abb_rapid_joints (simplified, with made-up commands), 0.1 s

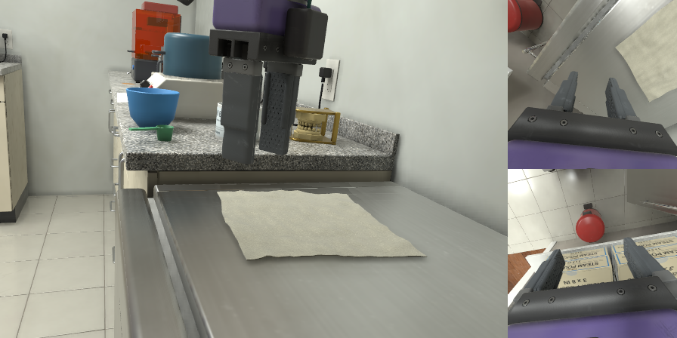R joints -36 39 -2 79 -16 74 40, 451 53 1071, 0 0 -100, 0 100 0, 94. L joints 29 14 -15 93 -13 61 -3, 336 511 1008, -1 0 -100, -57 82 1, 46. Torso joints 204. Camera 673 379 1082, -90 35 -26, 34 94 10
T_ROB_R: MoveAbsJ [-35.7,38.7,-2.5,79.3,-15.7,74.0,39.5], v10, fine, tool0;
T_ROB_R: g_MoveTo 94.0;
T_ROB_L: MoveAbsJ [28.6,14.3,-14.9,92.5,-13.2,60.8,-2.6], v10, fine, tool0;
T_ROB_L: g_MoveTo 45.9;
Set_torso [204.3];

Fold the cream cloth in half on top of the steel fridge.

T_ROB_L: MoveAbsJ [29.7,14.4,-16.9,94.3,-12.1,58.2,3.5], v150, fine, tool0;
